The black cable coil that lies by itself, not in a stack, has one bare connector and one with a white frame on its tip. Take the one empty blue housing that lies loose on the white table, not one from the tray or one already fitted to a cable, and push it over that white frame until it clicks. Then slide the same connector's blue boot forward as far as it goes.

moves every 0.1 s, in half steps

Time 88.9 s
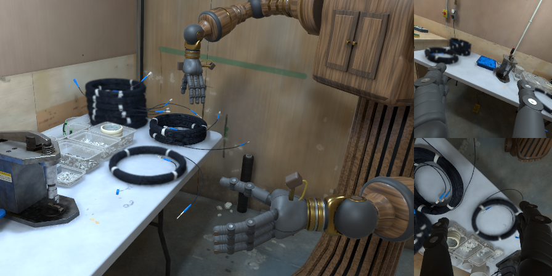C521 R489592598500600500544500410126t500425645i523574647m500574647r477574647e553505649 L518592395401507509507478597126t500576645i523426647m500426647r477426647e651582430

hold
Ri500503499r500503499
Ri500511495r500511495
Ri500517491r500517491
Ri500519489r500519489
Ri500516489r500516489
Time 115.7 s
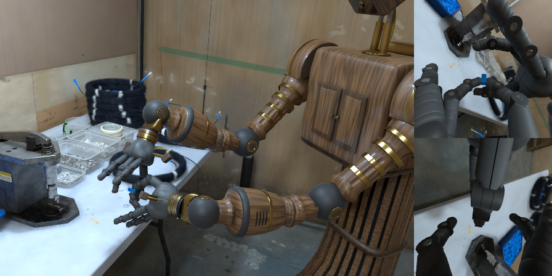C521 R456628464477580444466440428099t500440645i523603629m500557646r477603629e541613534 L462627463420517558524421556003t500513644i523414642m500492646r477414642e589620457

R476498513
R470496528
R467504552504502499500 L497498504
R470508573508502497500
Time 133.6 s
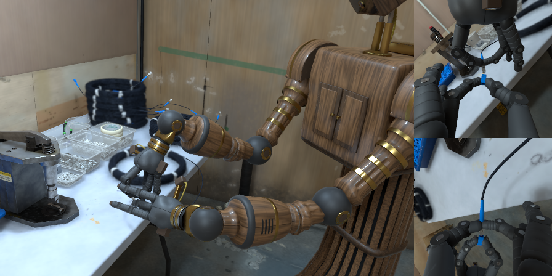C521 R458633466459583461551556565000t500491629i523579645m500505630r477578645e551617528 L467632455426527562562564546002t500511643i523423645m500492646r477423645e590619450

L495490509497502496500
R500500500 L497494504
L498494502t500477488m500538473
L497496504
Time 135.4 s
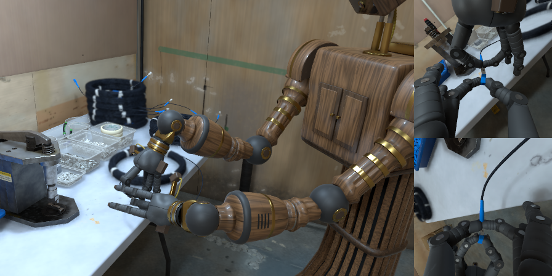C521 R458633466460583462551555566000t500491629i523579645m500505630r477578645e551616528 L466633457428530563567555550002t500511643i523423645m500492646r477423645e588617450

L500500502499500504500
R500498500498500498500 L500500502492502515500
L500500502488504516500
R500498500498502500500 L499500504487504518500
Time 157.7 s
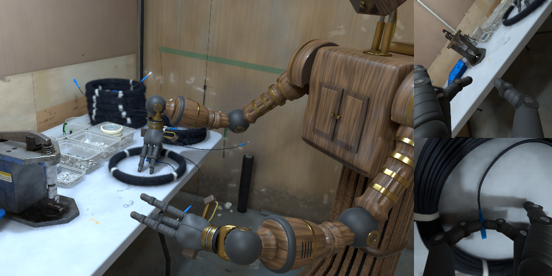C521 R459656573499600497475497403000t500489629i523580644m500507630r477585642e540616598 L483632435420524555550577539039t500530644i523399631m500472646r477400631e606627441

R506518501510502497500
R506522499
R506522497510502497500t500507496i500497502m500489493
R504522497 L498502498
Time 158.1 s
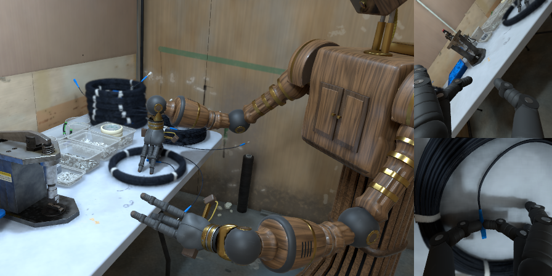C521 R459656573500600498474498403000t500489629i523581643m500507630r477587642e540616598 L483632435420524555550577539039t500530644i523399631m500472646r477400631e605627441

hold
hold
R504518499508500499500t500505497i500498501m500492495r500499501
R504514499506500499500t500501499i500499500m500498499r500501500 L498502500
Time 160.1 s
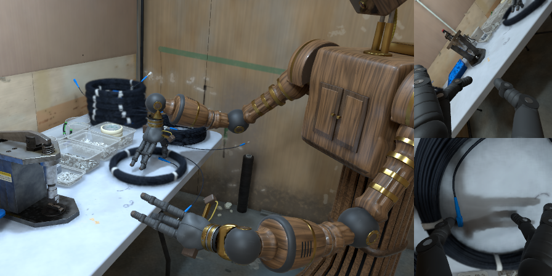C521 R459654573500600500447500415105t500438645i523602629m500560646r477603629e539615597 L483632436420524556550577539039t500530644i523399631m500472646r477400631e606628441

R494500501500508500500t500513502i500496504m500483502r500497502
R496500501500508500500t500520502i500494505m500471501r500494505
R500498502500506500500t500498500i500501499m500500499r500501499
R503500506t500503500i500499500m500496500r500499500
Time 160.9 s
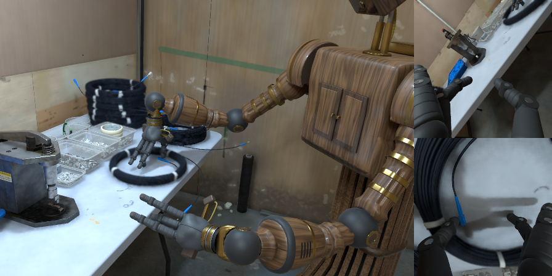C521 R458653574500600500443500418095t500444645i523602630m500556647r477601631e538615598 L483632435420524555550577540039t500530644i523399631m500472646r477400631e606627441

R502480500m500505499
R502474502r500503497
R502464502
R502452502499500504500
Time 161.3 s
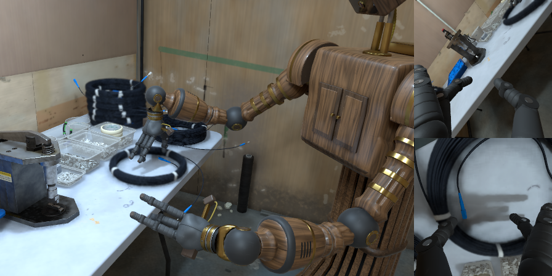C521 R459646574499600500443500418099t500441645i523601630m500558646r477601631e537613599 L483632435420524555550577539039t500530644i523399631m500472646r477400631e606628441

R502436502500500514500
R504430503501500524500t500499500
R506436501500500526500
R504448501501500522500
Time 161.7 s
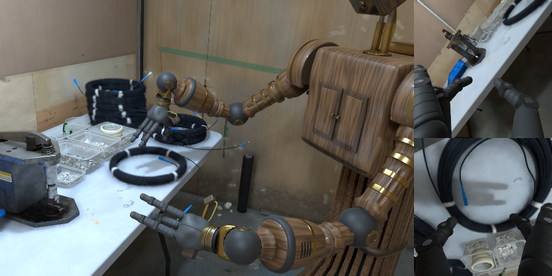C521 R459631574482598501444490418100t500441645i523601630m500558646r477601631e539611607 L483632435420524555550577539039t500530644i523399631m500472646r477400631e606627441

R502460500500500516500
R502472498498500512500
R500486500499500508500
R500496500
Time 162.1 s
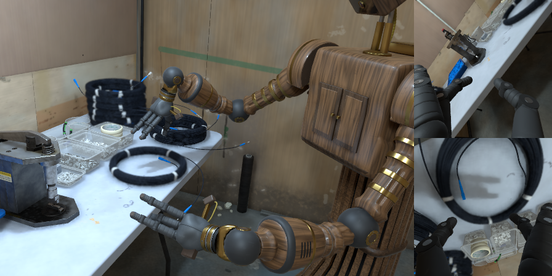C521 R459626574474596500445485418100t500441645i523601630m500558646r477601631e541609612 L483632435420524555550577539039t500530644i523399631m500472646r477400631e606627441

hold
hold
hold
hold
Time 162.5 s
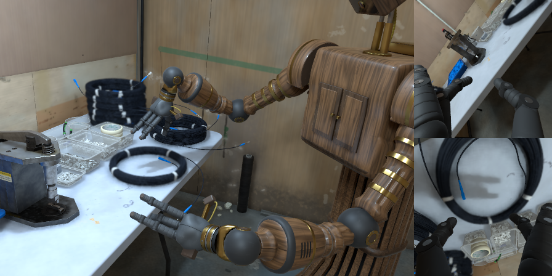C521 R459627574474597500445485418100t500441645i523601630m500558646r477601631e541609612 L483632435420524555550577539039t500530644i523399631m500472646r477400631e606627441

hold
hold
hold
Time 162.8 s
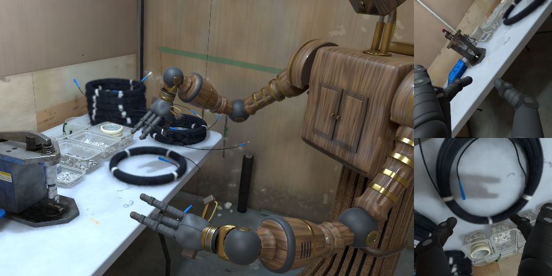C521 R459627574474597500445485418100t500441645i523601630m500558646r477601631e541609612 L483632435420524555550577539039t500530644i523399631m500472646r477400631e606627441

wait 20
L500500500
done
